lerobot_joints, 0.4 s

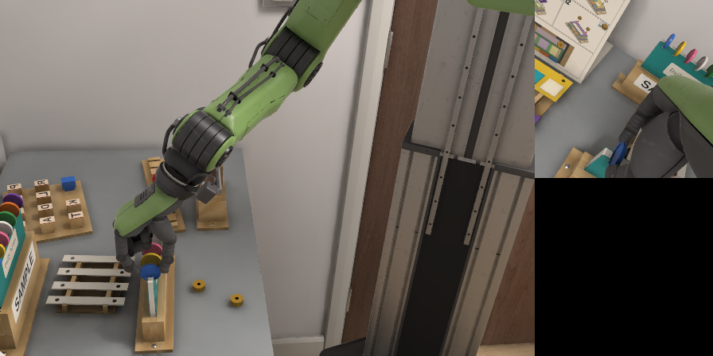R joints 5 26 85 -71 63, 476 -403 144, 1 11 -99, 51 -86 -9, 15, tips 15 25 124, 15 66 125, 7 45 63, -10 42 56. Torso joints 930. Base. Camera 1094 18 787, -78 -30 -54, -38 92 5
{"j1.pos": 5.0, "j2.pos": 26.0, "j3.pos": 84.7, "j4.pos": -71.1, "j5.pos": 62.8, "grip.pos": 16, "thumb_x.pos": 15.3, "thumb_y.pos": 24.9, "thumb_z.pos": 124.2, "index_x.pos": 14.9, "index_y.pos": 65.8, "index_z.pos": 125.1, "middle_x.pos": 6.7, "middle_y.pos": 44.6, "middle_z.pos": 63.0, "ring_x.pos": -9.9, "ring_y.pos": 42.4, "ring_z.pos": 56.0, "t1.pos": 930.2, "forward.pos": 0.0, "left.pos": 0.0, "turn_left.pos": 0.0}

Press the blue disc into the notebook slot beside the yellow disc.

{"j1.pos": 5.5, "j2.pos": 25.8, "j3.pos": 83.0, "j4.pos": -70.0, "j5.pos": 62.5, "grip.pos": 0, "thumb_x.pos": 16.2, "thumb_y.pos": 44.5, "thumb_z.pos": 119.1, "index_x.pos": 17.9, "index_y.pos": 46.8, "index_z.pos": 119.1, "middle_x.pos": 6.7, "middle_y.pos": 44.7, "middle_z.pos": 63.1, "ring_x.pos": -9.9, "ring_y.pos": 43.4, "ring_z.pos": 56.0, "t1.pos": 930.0, "forward.pos": -0.1, "left.pos": 0.0, "turn_left.pos": 0.0}
